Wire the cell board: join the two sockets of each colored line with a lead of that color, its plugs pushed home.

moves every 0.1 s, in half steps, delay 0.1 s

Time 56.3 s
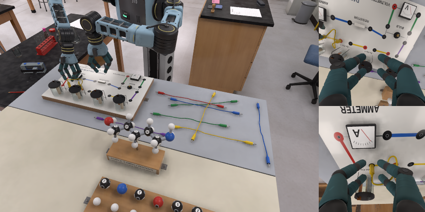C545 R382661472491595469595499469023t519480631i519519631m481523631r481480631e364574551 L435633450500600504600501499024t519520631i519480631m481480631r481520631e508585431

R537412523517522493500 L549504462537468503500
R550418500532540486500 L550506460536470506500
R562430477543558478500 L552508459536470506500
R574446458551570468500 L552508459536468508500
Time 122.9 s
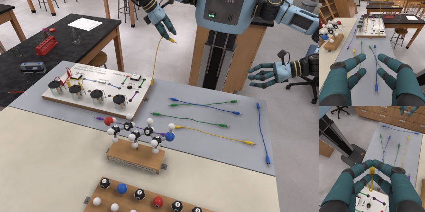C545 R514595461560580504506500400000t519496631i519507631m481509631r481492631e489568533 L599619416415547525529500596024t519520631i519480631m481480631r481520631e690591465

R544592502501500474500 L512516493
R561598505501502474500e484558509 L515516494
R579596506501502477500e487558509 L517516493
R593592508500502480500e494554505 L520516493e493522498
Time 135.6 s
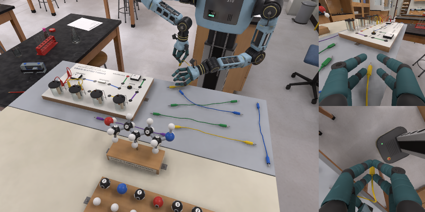C545 R535662519496600505584500555000t519496631i519507631m481509631r481492631e477575552 L527668476407531479478500598018t519517631i519483631m481482631r481518631e648653517

L504534495t500495498i500508497m500508497r500492497
L502526499t500499500i500503499m500503499r500497499
L503516500t500495498i500509497m500510497r500491497
Lt500503501i500497501m500497501r500503501
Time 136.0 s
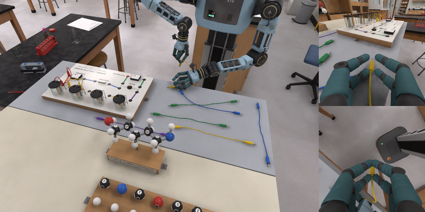C545 R535662519496600505584500555000t519496631i519507631m481509631r481492631e477575552 L527674474407531481480500598009t519513630i519489629m481488629r481512629e649653513

Lt500498499i500504499m500504499r500496499
Lt500495498i500507497m500507497r500493497
Lt500490497i500514494m500513495r500487495
Lt500491497i500513494m500514494r500486494
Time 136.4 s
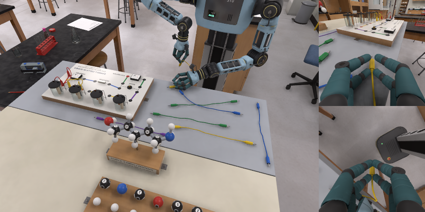C545 R535662519496600505584500555000t519496631i519507631m481509631r481492631e477575552 L527675474407531481480500598004t519512629i519492629m481491629r481510629e650652512

Lm500514494r500486494
Lt500493498i500510496r500486494
L501500502
Li500510495m500514493
Lt500493497i500511494m500515493r500485493
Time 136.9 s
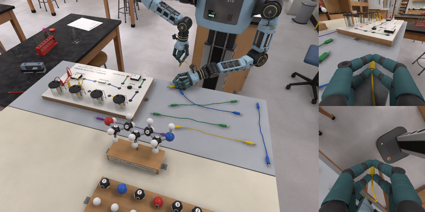C545 R535662519496600505584500555000t519496631i519507631m481509631r481492631e477575552 L527675474407531481480500598000t519508629i519496628m481492629r481508629e650652512

Lt500492497i500512494m500516493
hold
hold
Lr500484493
Lt500492496
Lm500516492
hold
Li500513494
hold
hold
hold
Lr500484492
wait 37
L501492502
R500500500 L501478502
R496498498 L507452502
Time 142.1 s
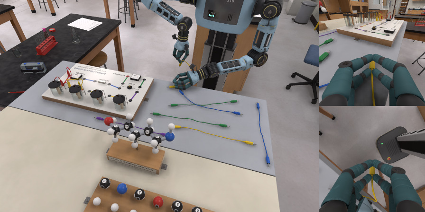C545 R535662519496600505584500555000t519496631i519507631m481509631r481492631e477575552 L527675474407531481480500598000t519507629i519496629m481492630r481508629e650652513

R488496494500502500500 L516422505
R476492488499504498500 L529390509
R463490480499506498500 L541364512
R454490472496508498500 L551346515500504500500e511500514
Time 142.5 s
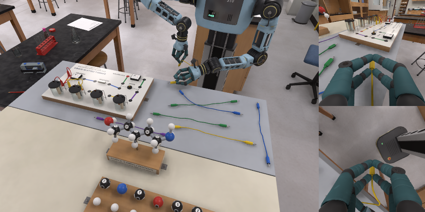C545 R533661518497600506584500554000t519496631i519507631m481509631r481492631e477575553 L529665475407531481480500598000t519507629i519496629m481492630r481508629e650653516

R447492462496508498500 L556336518501510502500e510500493
R448494454496510498500 L557336523501522502500e505498456
R450496445494514499500 L555342524498536501500e500494418
R457498438493518498500 L548364524500556500500e495486379
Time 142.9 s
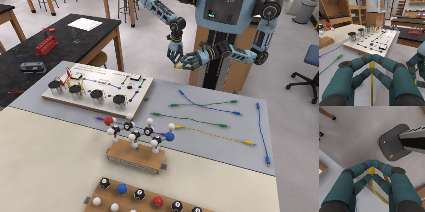C545 R525660513498600504586499551000t519496631i519507631m481509631r481492631e476575559 L537640478406531485484500599000t519507629i519496629m481492630r481508629e652652516

R463498433492520499500 L542386524499574498500e486472353
R472496431490522497500 L533416518497588492500e471458343
R477494435490524497500 L527440510495596486500e452444347
R483490440488526497500 L520462500490600480500e430430355
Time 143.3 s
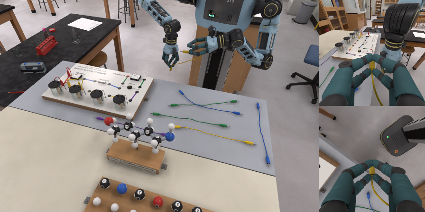C545 R518660502500600501591500541000t519496631i519507631m481509631r481492631e476575558 L543621482407533517518500598000t519507629i519496629m481492630r481508629e651649496

R488484449488528497500 L515474494484600475500e413418368
R491478457486530498500 L511482487475594469500
R492470462486530498500 L507488482463588463500e406382386
R492464466486530498500 L507492480452582461500e424356387
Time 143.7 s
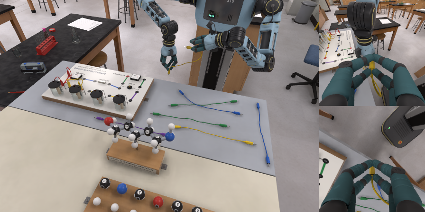C545 R516658493502600495596500527000t519496631i519507631m481509631r481492631e476575556 L546618482433547557565501576000t519507629i519496629m481492630r481508629e639638475

R493460470486530498500 L509496476442576461500e440334395
R493454473486532498500 L514502472432570465500e455326412
R493448473484532499500 L517504470426566470500e466328433
R491440474484532499500 L522510469421562476500e477334452
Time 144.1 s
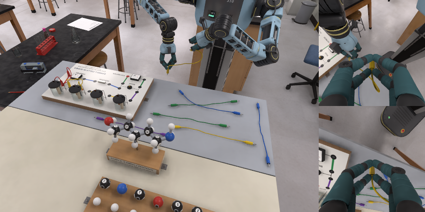C545 R514652488501599487599500511000t519496631i519507631m481509631r481492631e476573557 L547618479473575561592501540000t519507629i519496629m481492630r481508629e628615458

R490434473484532499500 L523512468415558483500e487350469
R489428471486534501500 L528516467413556490500e497376482
R486426471486534501500 L531520465410554496500e512392489
R487424472487534502500 L533522463414552504500e520416493
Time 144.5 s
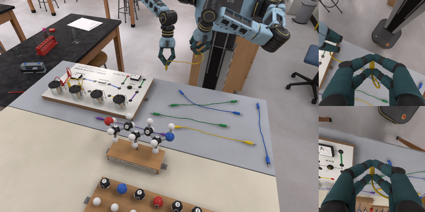C545 R512642483499598479600500493000t519496631i519507631m481509631r481492631e476570559 L551621474497597526600501507000t519507629i519496629m481492630r481508629e625591451

R490428473487530502500 L532522466419548508500
R493442478490526503500 L527518473436540510500
R494456482490518503500 L520512480453530510500
R497474490494512502500 L513506488472518506500
